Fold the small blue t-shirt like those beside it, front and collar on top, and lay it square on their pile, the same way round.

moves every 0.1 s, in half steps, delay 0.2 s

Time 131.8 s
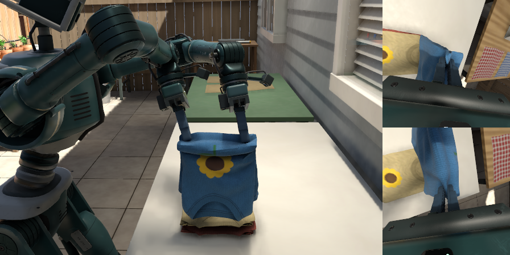C517 R495582477524589461492462408007e466515427 L531582474515591461493462408007e491538563

R496504446e478498464 L497502448494500500500
R495504448494500500500 L497504448494500500500
R495504452492500501500 L497506450494500500500
R497506456492500501500 L497508456494500500500
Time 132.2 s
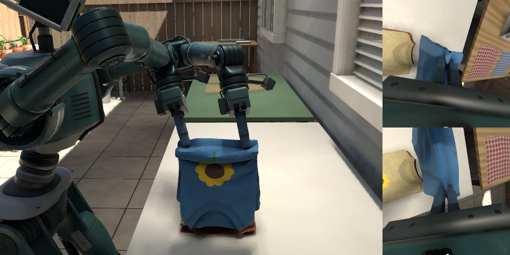C517 R494583465524588459492460409007e460515417 L530582462516590458492459409007e490540551

R499508460 L499508462494500500500
R496514466496500500500 L498512466494500500500
R496520470496500500500 L498520470494500500500
R498526474494500500500 L498528474
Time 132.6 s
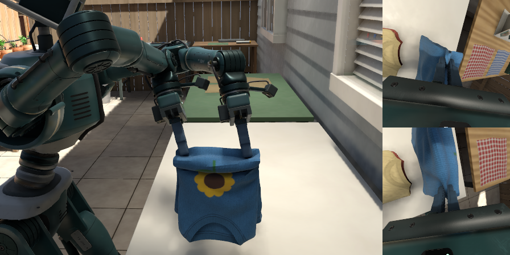C517 R494585455524586455493456411007e457518411 L530584452515588455492455411007e488542544

R499530478 L497528478496500500500
R499520488 L499518486
R498506496
hold
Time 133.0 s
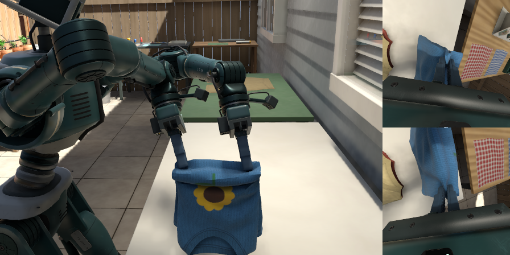C517 R493590450524585453493453412007e457520408 L529590447515587452492453412007e487546540

R500498500
hold
hold
hold
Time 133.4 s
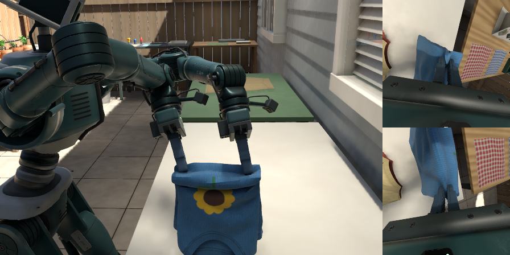C517 R493591450524585453493453412007e457520408 L529590447516586452492453412007e487546540

hold
hold
hold
hold
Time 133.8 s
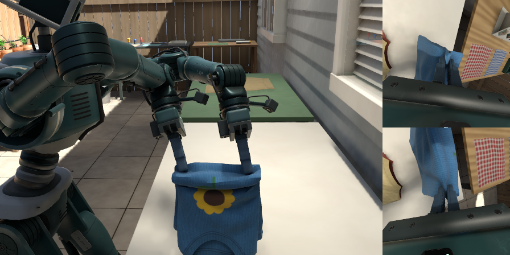C517 R493590450524585453493453412007e457520408 L529590447516586452492453412007e487546540

hold
hold
hold
hold
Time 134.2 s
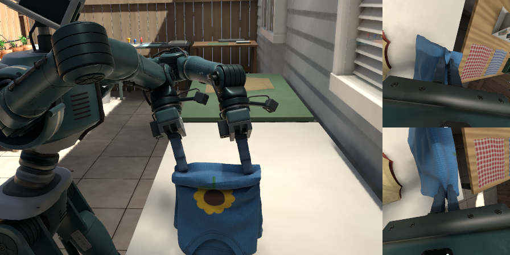C517 R493590450524585453493453412007e457520408 L529590447516586452492453412007e487546540

hold
hold
hold
hold
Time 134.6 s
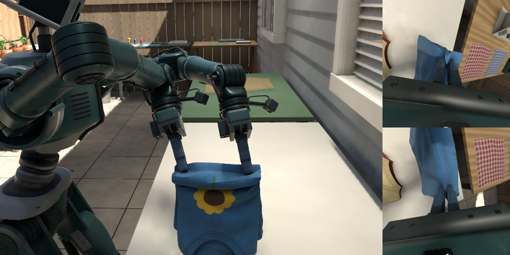C517 R493590450524585453493453412007e457520408 L529590447516586452492453412007e487546540

hold
R500512502 L498510500500500502500
R498522502498500502500 L498522502500500504500
R500526504 L500526504
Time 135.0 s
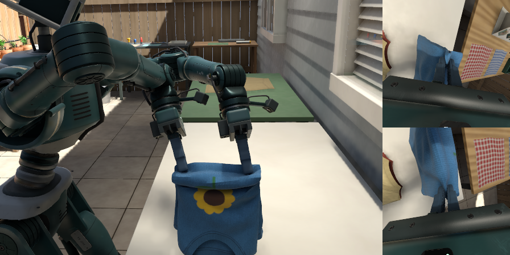C517 R493591450524585453493453412007e457521408 L529591447515587452493453412007e487546540

R500526506500500500500 L500524506500500502500
R500522506 L500522506
R499520508 L499520508
R501520512 L499520512
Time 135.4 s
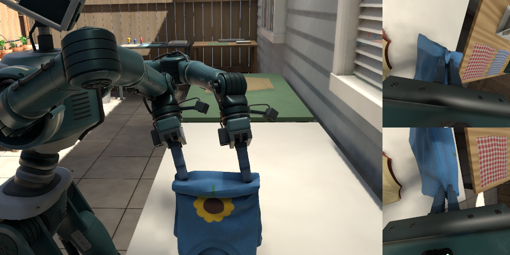C517 R493597451523585452493453412007e460523410 L529597448513587453493453412007e488549541

R501520516 L501520516
R503518520e516502523 L503518520
R502516524e518500527 L502516524
R502516528 L500514528
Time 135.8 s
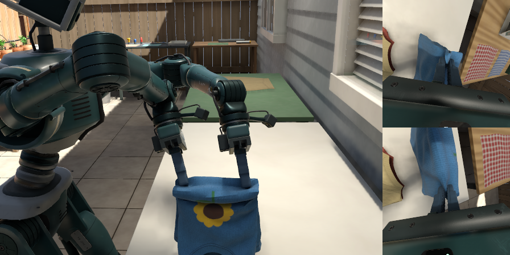C517 R493601454523585452493453412007e462525412 L529600451514587453493453412007e489551544

R502514530 L502512530
R502510532 L502512530
R502508532 L502510532
R502508536 L502508536
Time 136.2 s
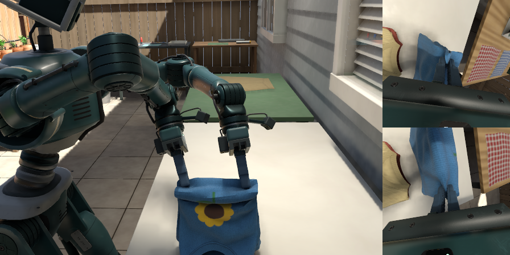C517 R494604461523585452493453412007e468526420 L530604458514587453493453412007e491552552

R501506538 L501506538
R501506540 L501506538
R501506538 L501504538
R503504538 L503504538
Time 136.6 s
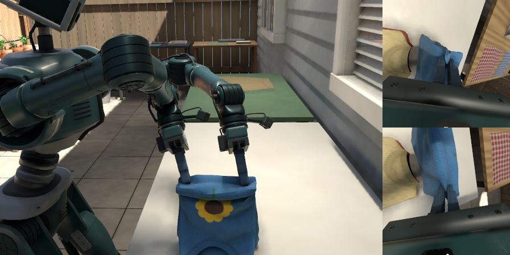C517 R494606469523585452493453412007e472527428 L530605466514587453493453412007e493552561

R503502538 L503504538
R504504536 L503504538
R504504536 L504502536
R501504538 L504504536e498492534
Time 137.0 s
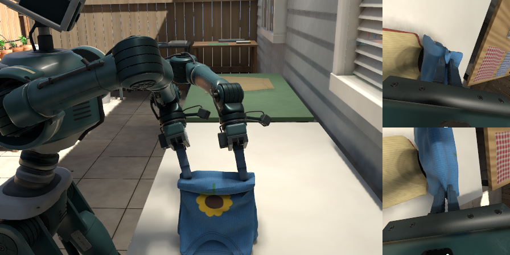C517 R495607477523585452493453412007e475529436 L531606475514587453493453412007e493553569

R501504538 L502504536e498496534
R504504534 L502504536e498502532
R504506534 L502506534
R502510534 L502510534
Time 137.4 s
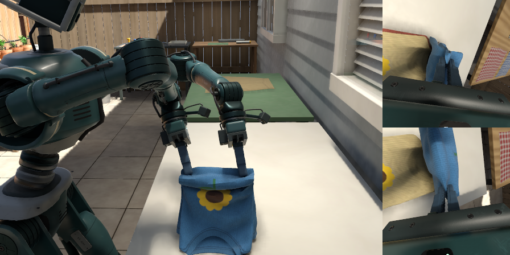C517 R496608486523585452493453412007e478530444 L531607483514587453493453412007e493552577

R502510534 L504510534
R502510532 L502510532
R500510530 L500510530
R501506520 L501506518
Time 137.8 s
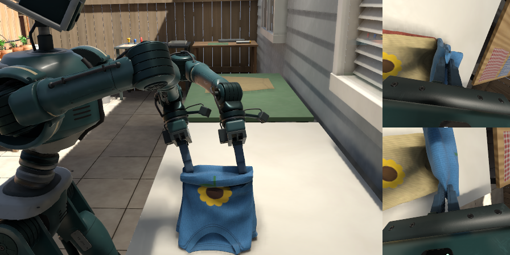C517 R496610493523585452493453412007e479533451 L532610490514587453493453412007e492553583

L502502506
hold
hold
hold
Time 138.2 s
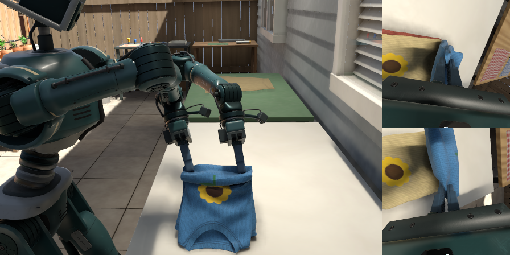C517 R496611496523585452493453412007e479534453 L532610493513587453493453412007e491554585

R499506510 L501504510
R501510520 L503510520498502500500
R500512526 L502512526498502502500
R500512524 L500512526
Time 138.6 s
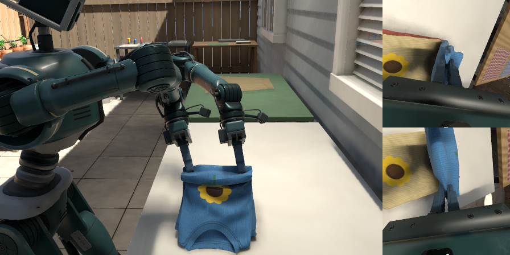C517 R496612498523585452493453412007e480535455 L532612495513587452493453412007e491554587

R500514524498498498500 L500514524
R500514524 L502514524498500502500
R501514522 L503514522
R503514522 L503514522
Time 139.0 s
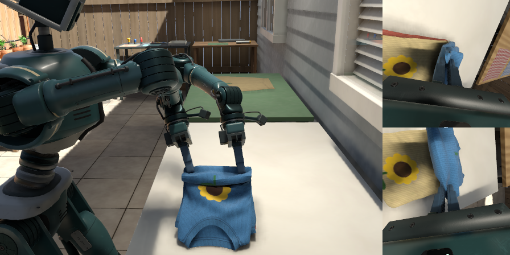C517 R496615503524584452493452413007e480537461 L532614500512587451493452413007e489557592

R503514522 L501514522
R501514522498500500500 L503514522498500500500
R501516522 L503516522
R501516520 L501516520
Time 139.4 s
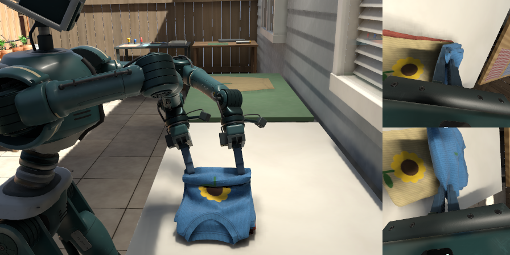C517 R497618508524584451493452413007e480541467 L533618505512586451493451413007e488559596

R501516520 L501516520
R501516520 L501516520498500500500
R501516520498500500500 L501516520
R501516520 L501516518
